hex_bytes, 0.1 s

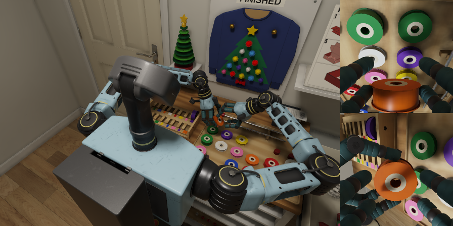R 228 656 691, -62 71 35, 62 71 -34, 50, tips 19 -34 131, 19 33 131, -19 33 131, -19 -32 130. L 185 684 714, 34 92 -19, 48 0 88, 47, tips 19 32 131, 19 -32 131, -19 -35 131, -19 35 132. Base. Camera 802, -3 66 75, 100 4 0

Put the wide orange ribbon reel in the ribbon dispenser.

7D884B7E87687D57607FC8008008008008008008008008008008008008607F17CD7FE85680092C80080080080080080080080D8008007F3800800800800
